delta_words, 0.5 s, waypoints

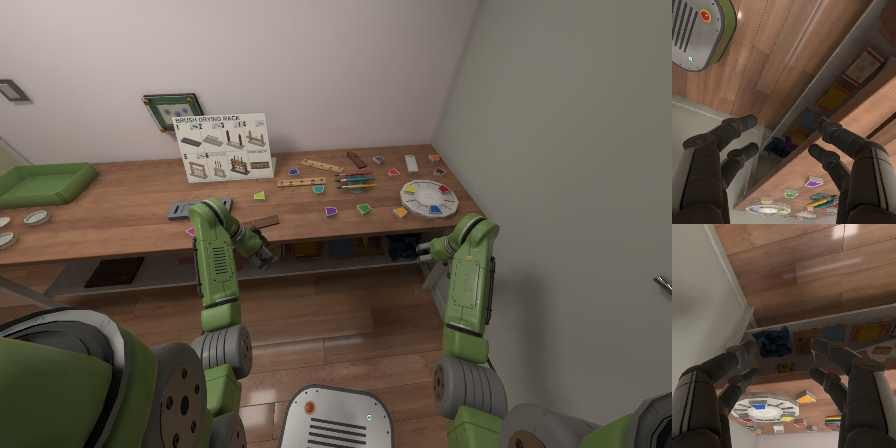R 322 629 409, 3 93 36, -100 0 8, 59, tips 18 -38 146, 18 37 147, -18 37 147, -18 -37 147. L -231 630 423, 30 93 20, -56 0 83, 60, tips 18 38 147, 18 -38 147, -18 -38 147, -18 38 147. Base. Camera 711, 0 75 66, 100 0 0

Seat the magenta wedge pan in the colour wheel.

R right 1 near 1 tipaway 0 open 1t500500500i500500500m500500500r500500500 L right 1 up 1 near 2 tipaway 0 open 1t500501500i500500500m500500500r500500500 B532531519
